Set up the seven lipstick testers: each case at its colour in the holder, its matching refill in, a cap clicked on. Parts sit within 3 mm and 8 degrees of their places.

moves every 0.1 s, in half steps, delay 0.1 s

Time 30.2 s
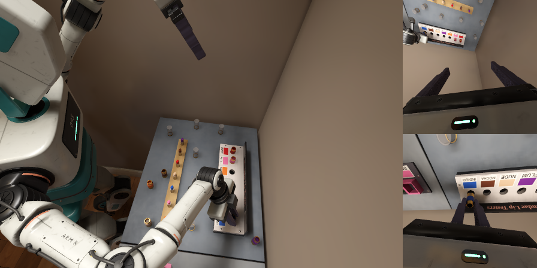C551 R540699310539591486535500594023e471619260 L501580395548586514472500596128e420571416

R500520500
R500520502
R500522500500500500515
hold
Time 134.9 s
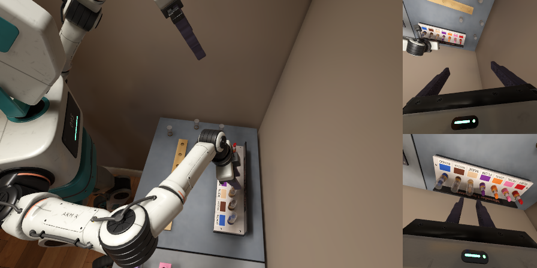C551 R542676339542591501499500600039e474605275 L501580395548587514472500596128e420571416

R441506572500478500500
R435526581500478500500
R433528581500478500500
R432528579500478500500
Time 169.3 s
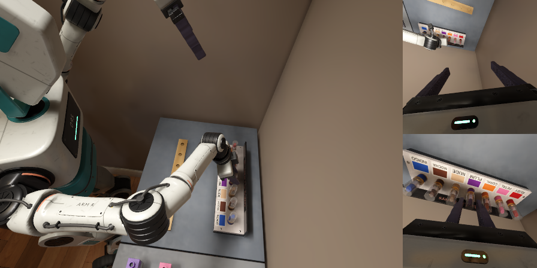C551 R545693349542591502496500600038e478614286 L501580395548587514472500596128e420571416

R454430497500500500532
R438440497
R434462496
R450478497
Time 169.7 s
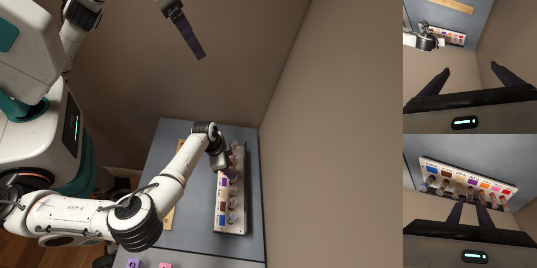C551 R538681349543590502496499600038e475606281 L501580395548587514472500596128e420571416

R468488499
R484496500
hold
R500500500
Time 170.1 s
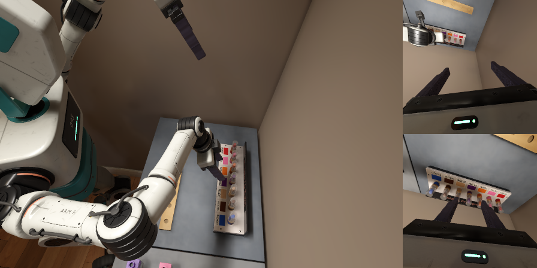C551 R528676349543590502496500600070e474603278 L501580395548587514472500596128e420571416

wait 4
R500502502
Re499492506
hold
R500498500
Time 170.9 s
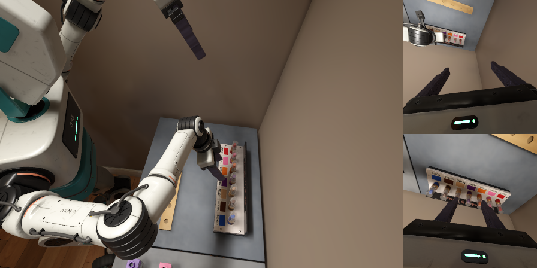C551 R528677349542591502496500600070e473602278 L501580395548586514472500596128e420571416

hold
hold
hold
hold
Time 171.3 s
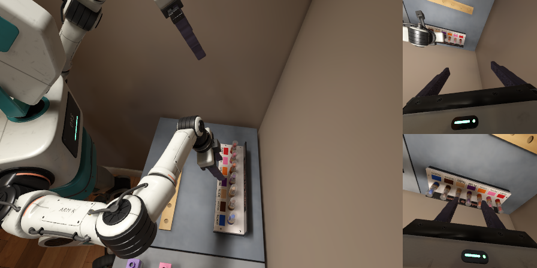C551 R528676349542591502496500600070e473602278 L501580395548586514472500596128e420571416

hold
hold
hold
hold
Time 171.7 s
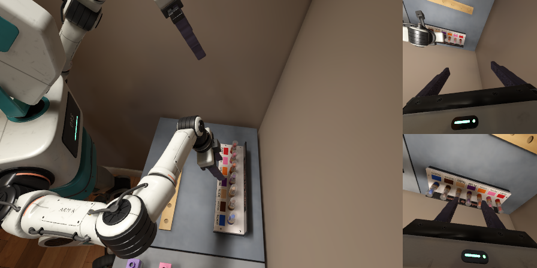C551 R528676349542591502496500600070e473602278 L501580395548586514472500596128e420571416

done
